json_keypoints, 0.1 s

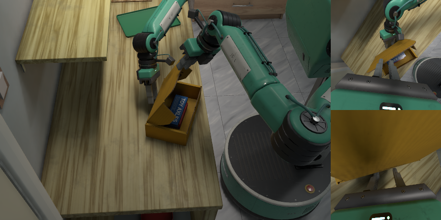R 658 57 63, -7 52 -85, 33 82 47, 41. L 560 122 287, 46 -19 -87, -83 -43 -35, 18. Base. Camera 686 908 1048, -6 -63 -78, -100 8 0
{"right": {"points": [667.0, -4.8, 165.1, 648.3, 32.2, 48.5, 668.3, 82.0, 76.8]}, "left": {"points": [504.5, 145.3, 391.0, 544.2, 113.8, 280.6, 575.6, 130.0, 293.7]}, "base": [0.0, 0.0, 0.000]}

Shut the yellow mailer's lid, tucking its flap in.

{"right": {"points": [665.6, -3.4, 166.1, 646.9, 33.6, 49.5, 666.8, 83.4, 77.9]}, "left": {"points": [512.4, 139.8, 385.6, 552.4, 109.4, 275.0, 583.6, 125.8, 288.2]}}
